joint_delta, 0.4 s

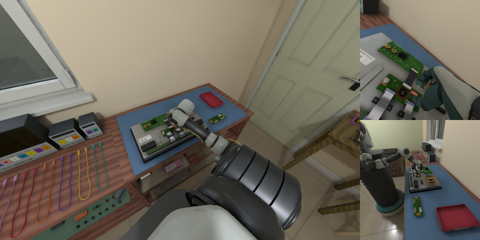R joints 3 39 106 25 -71 26, 460 -431 119, 0 0 -100, 97 -26 0, 29, tips 14 25 125, 24 69 125, 6 69 125, -10 40 66, -21 39 59. Torso joints 409. Base. Head -46 46. Camera 51 -64 713, 48 -50 -72, -72 -70 0

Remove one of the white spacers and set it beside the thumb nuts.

R552305518337416439501t500500500i500500500m500500500r500500500l500500500 B500500500
